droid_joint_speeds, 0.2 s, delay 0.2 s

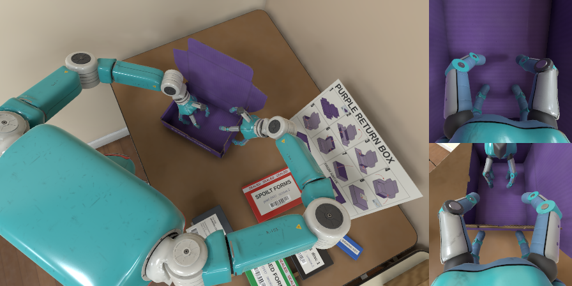R joints 72 63 -82 97 -50 45 -113, 469 -155 138, -2 71 -71, 73 -47 -50, 91, tips 0 -52 124, 53 0 123, 0 52 123, -53 0 123. L joints 65 27 -72 83 -102 61 -70, 463 7 27, 1 -40 -92, -69 -66 29, 68, tips 0 42 123, 41 0 123, 0 -40 123, -40 0 123. Torso joints 415. Base. Camera 122 -297 1018, 28 18 -94, 53 -85 -1

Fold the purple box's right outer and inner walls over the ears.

[-0.02, -0.22, -0.07, -0.06, -0.13, -0.17, 0.11, 0.29, 0.000, 0.000, 0.000, 0.000, 0.000, 0.000, 0.000, 0.000, 0.000, 0.000, 0.000, 0.000, -0.01, 0.00, 0.00, -0.01, 0.00, -0.01, -0.01, 0.35, 0.000, 0.000, 0.000, 0.000, 0.000, 0.000, 0.000, 0.000, 0.000, 0.000, 0.000, 0.000, 0.004, 0.000, 0.000, 0.00]
